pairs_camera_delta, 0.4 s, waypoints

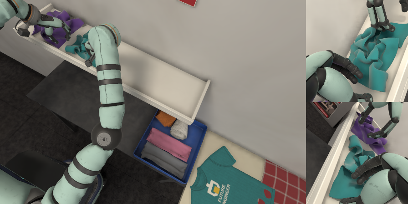R -229 -175 661, -7 39 92, -69 -68 24, 37, tips 13 14 105, 18 64 106, 3 64 106. L -367 -252 657, -12 43 89, -80 49 -35, 29, tips 13 -19 104, 18 -60 105, 3 -61 105. Base. Camera 1776, 12 -45 -89

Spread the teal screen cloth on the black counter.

R: position x=+0 y=+2 z=+2 rotation rx=+0.2 ry=+0.2 rz=+0.1 grip=+1 thumb thumb_x=+0 thumb_y=-1 thumb_z=+0 index index_x=+0 index_y=-1 index_z=+0 middle middle_x=+0 middle_y=+0 middle_z=+0 | L: position x=+4 y=+0 z=+2 rotation rx=-0.1 ry=-8.1 rz=-13.9 grip=+1 thumb thumb_x=+0 thumb_y=+1 thumb_z=+0 index index_x=+0 index_y=+0 index_z=+0 middle middle_x=+0 middle_y=+1 middle_z=+0 | base forward=+0 left=+1 turn_left=+0.0
